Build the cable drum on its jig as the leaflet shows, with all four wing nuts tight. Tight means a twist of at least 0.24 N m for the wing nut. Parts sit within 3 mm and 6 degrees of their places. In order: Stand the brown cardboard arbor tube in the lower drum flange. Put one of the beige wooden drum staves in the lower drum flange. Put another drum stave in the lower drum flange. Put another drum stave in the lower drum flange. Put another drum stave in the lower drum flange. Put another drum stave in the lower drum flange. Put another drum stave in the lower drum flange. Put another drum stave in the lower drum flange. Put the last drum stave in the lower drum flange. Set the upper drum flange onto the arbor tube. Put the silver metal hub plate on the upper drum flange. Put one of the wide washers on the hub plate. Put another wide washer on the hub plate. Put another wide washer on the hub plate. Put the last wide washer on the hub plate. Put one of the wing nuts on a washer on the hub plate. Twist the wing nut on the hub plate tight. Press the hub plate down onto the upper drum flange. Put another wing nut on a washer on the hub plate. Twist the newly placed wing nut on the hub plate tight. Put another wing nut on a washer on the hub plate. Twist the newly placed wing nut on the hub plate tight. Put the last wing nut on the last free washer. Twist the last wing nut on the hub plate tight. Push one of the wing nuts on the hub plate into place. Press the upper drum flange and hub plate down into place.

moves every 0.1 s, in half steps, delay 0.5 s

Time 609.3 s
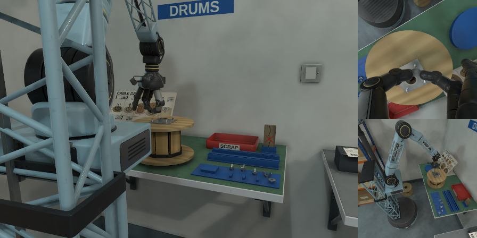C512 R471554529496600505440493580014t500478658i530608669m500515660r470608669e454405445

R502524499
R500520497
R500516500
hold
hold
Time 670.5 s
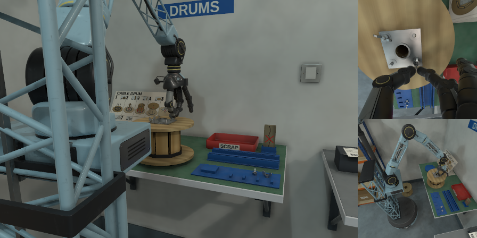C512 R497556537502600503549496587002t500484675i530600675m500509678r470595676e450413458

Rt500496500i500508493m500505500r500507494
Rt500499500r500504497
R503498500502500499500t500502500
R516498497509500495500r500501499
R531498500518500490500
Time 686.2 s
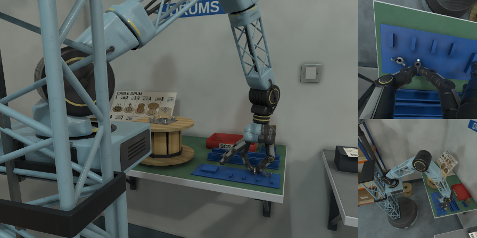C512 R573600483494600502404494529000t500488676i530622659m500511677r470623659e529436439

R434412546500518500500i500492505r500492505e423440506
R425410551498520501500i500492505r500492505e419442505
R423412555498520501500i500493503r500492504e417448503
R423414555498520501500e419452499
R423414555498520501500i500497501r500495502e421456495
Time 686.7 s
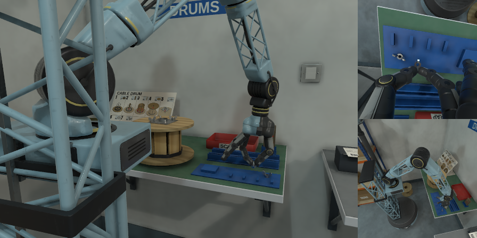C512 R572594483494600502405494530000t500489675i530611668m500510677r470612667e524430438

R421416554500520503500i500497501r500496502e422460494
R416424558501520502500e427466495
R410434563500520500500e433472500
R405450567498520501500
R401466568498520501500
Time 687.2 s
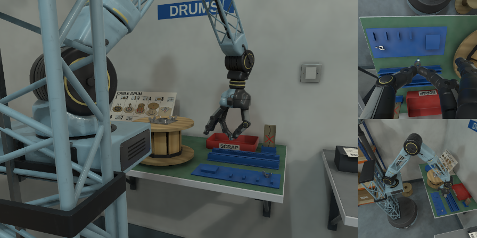C512 R554570497495600503411494546000t500489675i530598675m500510677r470599674e501414438

R398480571500520500500
R394490573500520500500
R394498573500520500500
R396500572501520502500
R398500571501518502500
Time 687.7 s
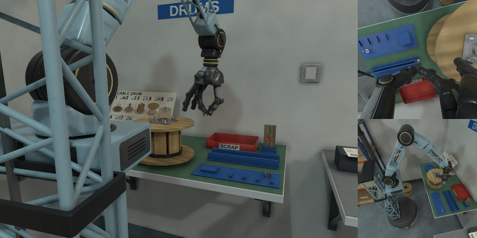C512 R528548514495600505423494564000t500489675i530595676m500510677r470594677e482405438

R402500567500518500500
R423508555500514500500
R451518535501508502500
R477518516501504502500
hold
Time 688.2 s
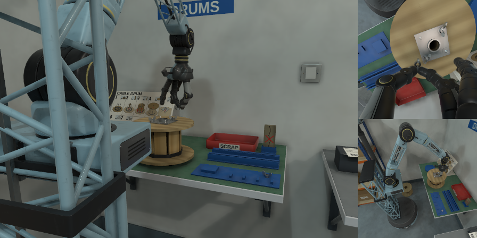C512 R499546534497600505437494578000t500489675i530595676m500510677r470594677e469406445

hold
hold
hold
hold
R500514500498500501500
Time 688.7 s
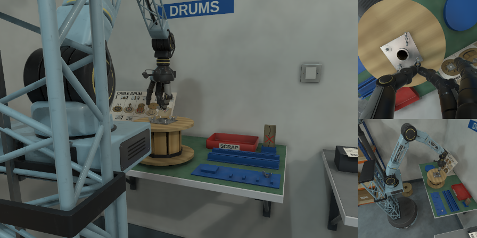C512 R482549546497600505446494584000t500489675i530595676m500510677r470594677e461410453

R503526500
R504530502497500503500
R500524500
R500518500e493510513
R500514500e492508509
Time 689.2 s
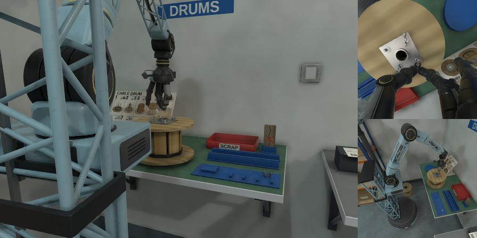C512 R482549546497600505446494584000t500489675i530595676m500510677r470594677e461410453

R500514500e498506507
R502512499e501504507
R500508500e501502504
R500502500499500498500e501502502
R500500500
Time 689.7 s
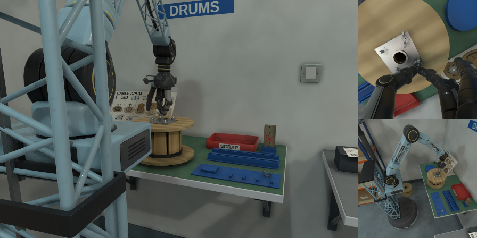C512 R482555547495600504447495584000t500489675i530595676m500510677r470594677e462413458

hold
Rt500508496m500488495
Rt500503499m500496499
Rt500499500m500501500
hold
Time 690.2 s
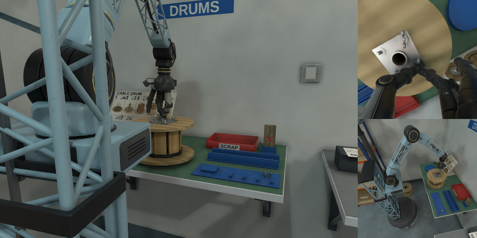C512 R482558547495600504447495584000t500489675i530595676m500510677r470594677e462415459

Rt500499500
Rt500499500m500501500
Rt500497500m500503500
Rt500492500i500510495m500508500r500510495
Rt500488500i500516491m500510500r500519490
Rt500488500i500517490m500512501r500523486
Rt500488500i500515490m500512501
Rt500491500i500511492r500511492
Ri500509494r500507494
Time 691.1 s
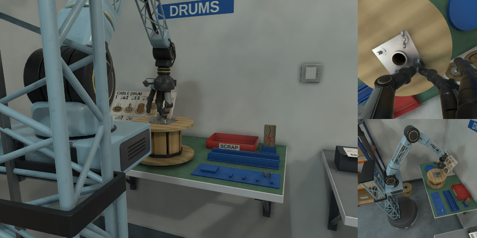C512 R482558547496600503447495584004t500486676i530595676m500513678r470594677e462415459

Rt500496500i500506496r500505496
Rt500496500i500505496r500503497
Rt500495501
R499498498503500500500t500495501
R491490495511500504500t500495501
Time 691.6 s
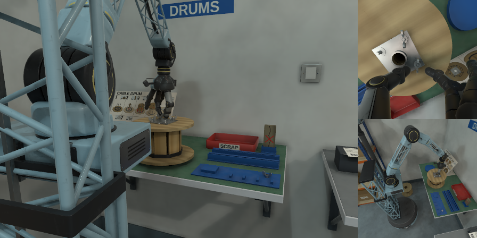C512 R482558547496600503447495584036t500471676i530618662m500530678r470621660e462415459

R478482492519500508500t500495501
R462482492520500512500
R456488497517502512500
R461496509512504508500t500501500
R465500518505506503500t500503500
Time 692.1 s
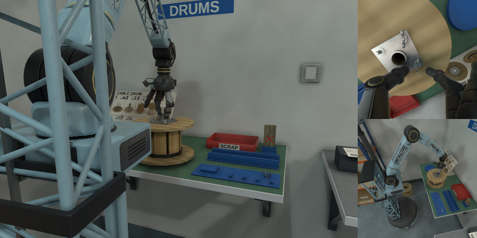C512 R482558547496600505446493584040t500468676i530625657m500531678r470624657e462414459

R478500530501508502500
R492500540500508500500t500504499
R512500540500508500500t500505499
R528500534500508500500t500506499
R541500518502506499500t500505499
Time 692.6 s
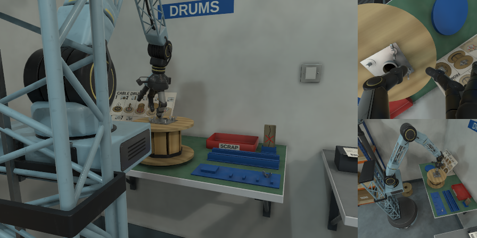C512 R473554547489597519448478583043t500464676i530625657m500531679r470625657e464409451

R546500499502506499500
R540500480501508502500
R529500469501508502500t500498500
R512502461500506500500t500496501
R493502459499506498500t500494501
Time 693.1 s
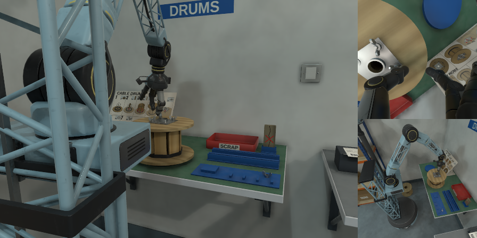C512 R474554556490597520456478587039t500469676i530625657m500531679r470625657e463412456

R475502469499508498500t500493502
R463502483500508500500t500492502
R460502502500508500500t500493502
R465502521500508500500t500495501
R479502535500506500500t500499500
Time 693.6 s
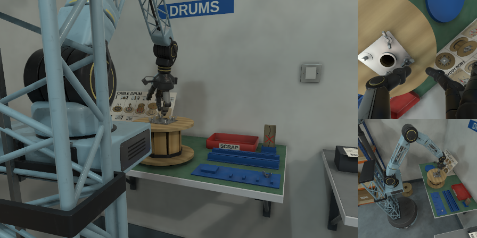C512 R480554550491597521462477589034t500473674i530625657m500531679r470625657e466411453

R497500541500506500500
R516500539500508500500t500504499
R530500530500508500500t500505499
R545500515502506499500t500507499
R549502496502506499500t500506499e508502501
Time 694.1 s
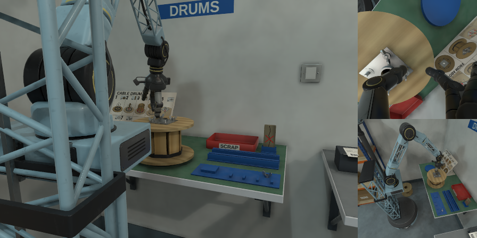C512 R472555550493597522468477592045t500462677i530625657m500531679r470625657e460409451

R541500477502508499500
R526502466502506499500
R508502460500506500500
R488502460500508500500t500496501
R472502472499508498500t500494502
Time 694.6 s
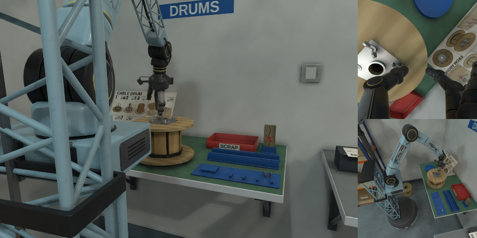C512 R478555557494597522475477594039t500468675i530625657m500531679r470625657e460412457

R462502485499506498500t500493502
R461502506500506500500t500493502
R468500524500508500500
R483500537500508500500
R499500542500508500500t500501500
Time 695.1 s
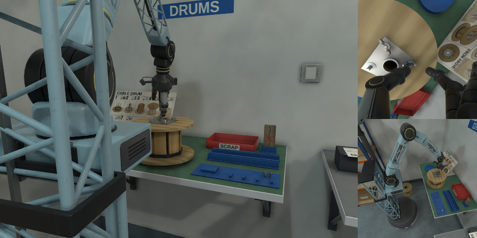C512 R481555549496597523482476596035t500472675i530625657m500531679r470625657e460409452

R518502537500508500500t500503499
R533500528500508500500t500505499
R544500510500506500500t500506499
R546500491500506500500t500505499
R540500473502508499500t500503499
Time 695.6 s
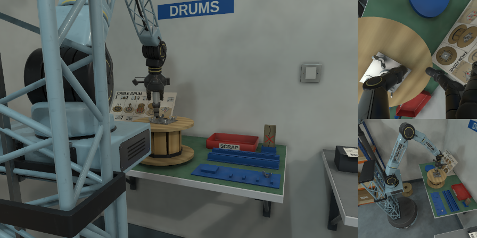C512 R473555552498597523488477596045t500462677i530625657m500531679r470625657e454410454

R524500463502508499500
R503502459500506500500t500498500
R482502463500506500500t500496501
R470502478500506500500t500494502
R464502491497506500500t500493502
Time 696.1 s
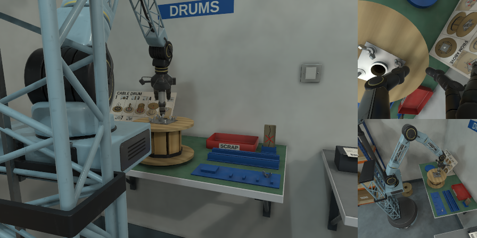C512 R482555556499597522496478597037t500470675i530625657m500531679r470625657e456413457

R472502494492496499500
R485502491484484500500t500495501
R504502489479478499500
R515502490479478499500t500501500
R511502494486486499500
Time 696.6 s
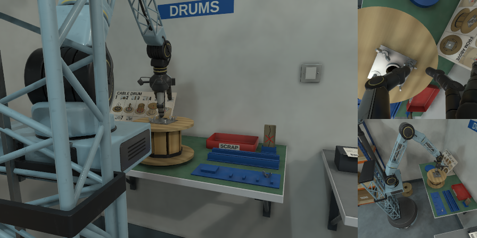C512 R481555548501597524502476597036t500471675i530625657m500531679r470625657e454409452

hold
hold
hold
Rt500512500m500490500
Rt500515500m500491501
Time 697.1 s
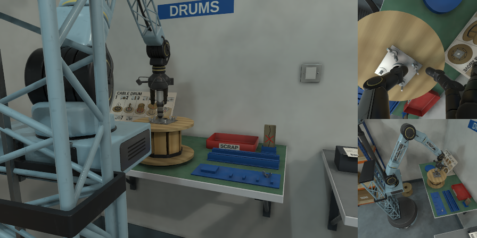C512 R479556546499600508487492599042t500465676i530625657m500531679r470625657e453411456

Rm500491500
R502500499m500492499
hold
hold
hold
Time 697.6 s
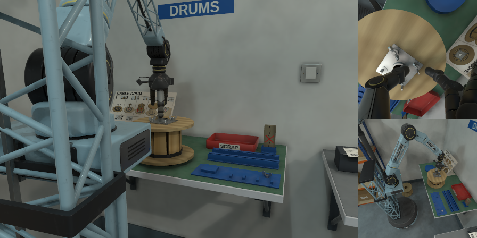C512 R479556545500600507486493599031t500471676i530625657m500526679r470625657e453412456

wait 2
R498506501498518501500
R498510501497534500500
R498510501497524500500
R499504498499512498500e485504507
R502504499500518500500t500500499
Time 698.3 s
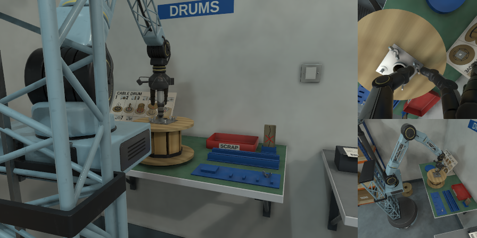C512 R479556545500600507486493599012t500481676i530625657m500517678r470625657e453412456

R500504500500532500500
R500504500500546500500t500501498
R500502500500556500500
R498502501500566500500t500502499
R498500501500572500500t500502500
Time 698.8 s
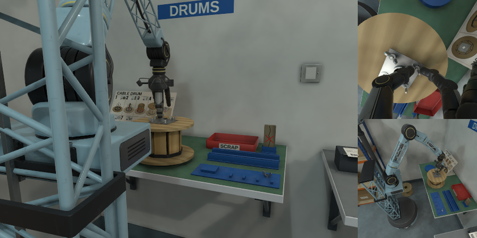C512 R479557545501600506503494600012t500481676i530625657m500517678r470625657e450413459

R498500501499578498500t500503501e448514512
R498500501499582498500t500503502
R498500501500584497500t500503502
R501500502502586499500t500502502
R501500502500586500500m500499500
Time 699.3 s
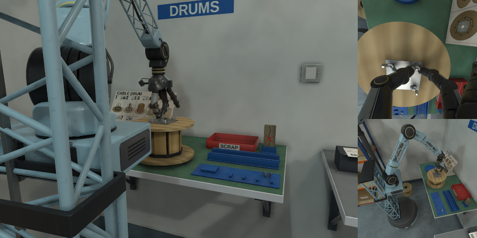C512 R479558545502600505542494591013t500481675i530625657m500517678r470625657e444415460

R501502502499584498500t500500499
R500500500499580498500t500500496m500498500e453526518
R500500500500574500500t500497496
R500502500500566500500t500496496m500497499
R500500500499560498500t500498496m500496498
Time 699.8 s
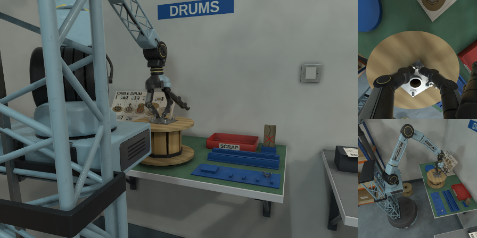C512 R479558545505600501596495529012t500482678i530625657m500517678r470625657e431419464

R497500500499550498500t500502498m500496498
R497500500500540500500
R499498498500524500500
hold
R499500498
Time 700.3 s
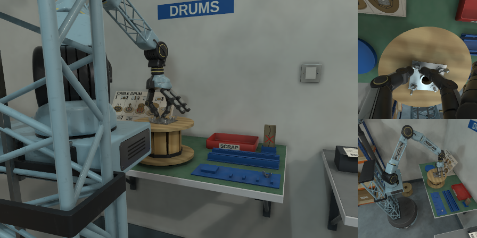C512 R479558545504600497590495457015t500479675i530625657m500517678r470625657e421425468

Rt500506504m500498500
R500500497500502500500t500508503m500497499
R500498497497512497500t500508503m500495499
R502500496495526494500t500510502m500493498
R502500496493538495500t500510500m500490497
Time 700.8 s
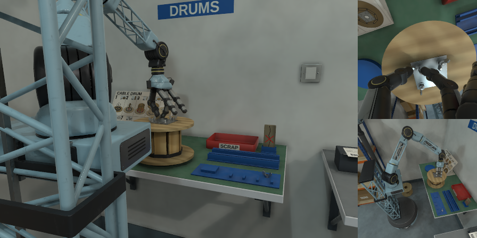C512 R479558545504600495573494432016t500478674i530625657m500518678r470625657e417428470

R502500496495546497500t500510496m500488495e474534519
R502502496496550498500
R502500496496548498500t500497496m500497498
R502500496497536500500t500493497m500495497
R501500494498524501500t500492496m500494496
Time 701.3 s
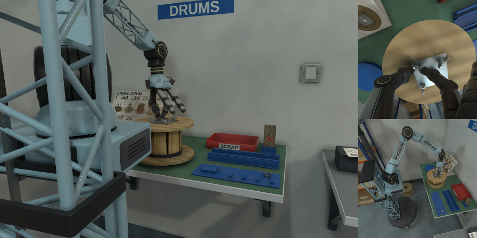C512 R479558545505600494569492428015t500481678i530625657m500519679r470625657e414430471

R500498497500514500500t500496495m500492496
Rt500503496
Rt500512497m500493498
hold
R496496498498498501500
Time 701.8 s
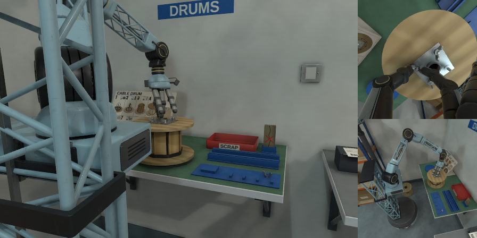C512 R479558545504599489532489406017t500478677i530625657m500518679r470625657e410436474

R496496498500482500500m500499500
R497496497501462502500m500497500
R497496497501444502500m500496499
R500496500501436502500t500507498m500494499
R501496502503444500500t500507498m500494498
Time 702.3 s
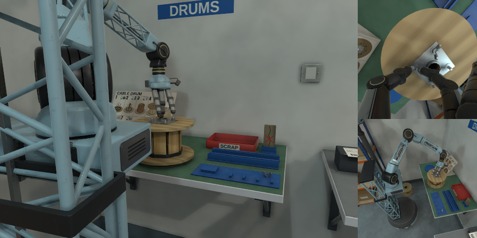C512 R479558545503599489526489404019t500475674i530625657m500517678r470625657e410437475

R503498500503458500500t500507499
R502500499501476502500t500508499m500499499
Rt500508498m500503500
Rt500506498m500506501
Rm500508502
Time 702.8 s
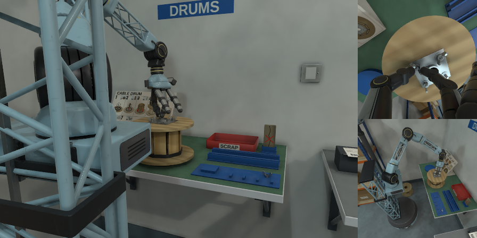C512 R479558545506599491561489421009t500483673i530625657m500516678r470625657e413432472

Rt500497500m500504501
Rt500493501m500500501
Rt500491501m500497499
Rt500492501
Rt500497501
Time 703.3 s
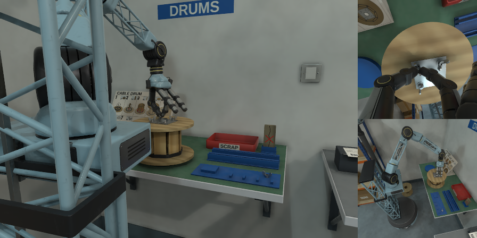C512 R479558545507600494576491435001t500490672i530625657m500514677r470625657e416429470

Rt500501502
Rt500502502
Rt500501502
Rt500500502
hold
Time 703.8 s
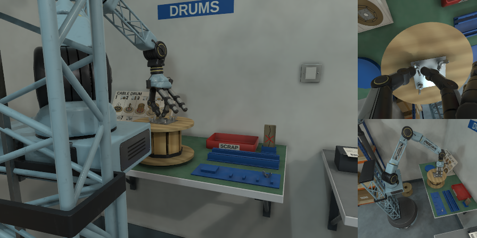C512 R479558545507600494575491435010t500483672i530625657m500517678r470625657e416429470

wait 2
R500500500500516500500
R500500500500530500500
R500502500500534500500e483518511
R500502500500534500500
R502502499500530500500
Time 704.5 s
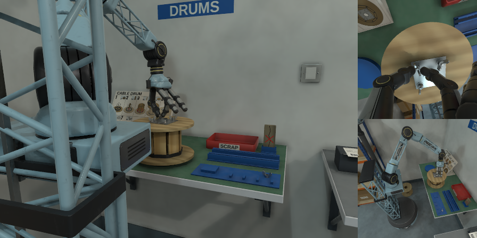C512 R479558545507600494575491435010t500483676i530625657m500517678r470625657e416429470

R503500500500524500500m500500501
R502500499500520500500m500499501
R502502499500520500500m500498501
R502502499500520500500m500497500
R500500500500520500500t500503499m500496499
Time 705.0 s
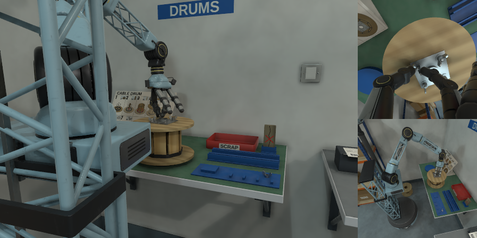C512 R479558545505600492557491419010t500483676i530625657m500517678r470625657e413432472

R501502502500520500500m500495498
R502502499500520500500t500506498m500493497
R502502499500522500500
R502502499500522500500
R502502499500522500500t500502499m500498499
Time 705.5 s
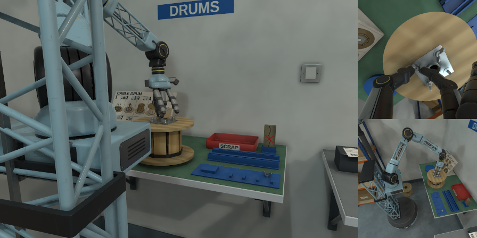C512 R479558545503600492540491409013t500482676i530625657m500518679r470625657e411434473

R502502499500522500500t500504499m500496498
R502502499500522500500t500505498m500494497
R502500499500522500500t500507497m500492496
R502500499500520500500t500509497m500489496
R502500499498516501500t500510497m500487496
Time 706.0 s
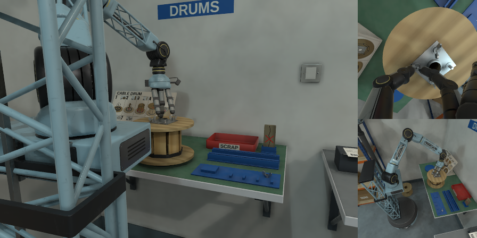C512 R479558545502600491523491403014t500482676i530625657m500519679r470625657e410436474

hold
hold
hold
R500498497500470500500t500501500m500499500
R499494498500440500500t500501500m500501500e507482487
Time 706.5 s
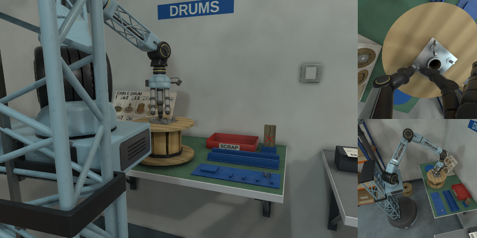C512 R479558545500600491507491401014t500482676i530625657m500519678r470625657e410437475

R502472499500456500500t500499500
R505452496500482500500t500499500m500502500
R529446479500482500500t500497500m500502500
R561454458500470500500m500501500
R587470439500458500500m500499499
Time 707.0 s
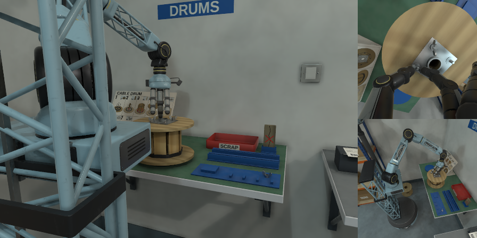C512 R479558545500600491507491401013t500482676i530625657m500519679r470625657e410436474

R601490428500450500500t500499499
R606506424500446500500
R607516426500444500500e571468483
R603526427500444500500
R598536428500444500500
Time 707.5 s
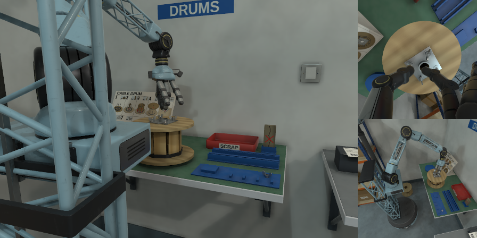C512 R486547541503600492545491411017t500480677i530625657m500520679r470625657e415427468

R593544434500448500500
R589548438502452499500
R580548443502454499500
R574544445500456500500
R574542448500458500500
